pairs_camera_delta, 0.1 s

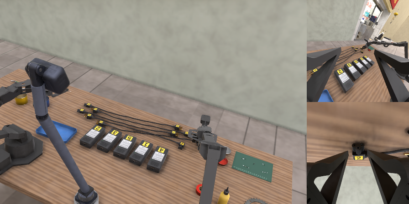R 256 221 1595, 1 41 91, -98 -19 10, 38. L -412 -62 1350, 93 -1 36, 35 27 -90, 66. Camera 1072, 10 -82 -56

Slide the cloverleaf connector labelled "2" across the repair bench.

R: position x=+0 y=+2 z=+5 rotation rx=+0.1 ry=+0.1 rz=+0.0 | L: position x=+0 y=+0 z=+0 rotation rx=+0.0 ry=+0.0 rz=+0.1
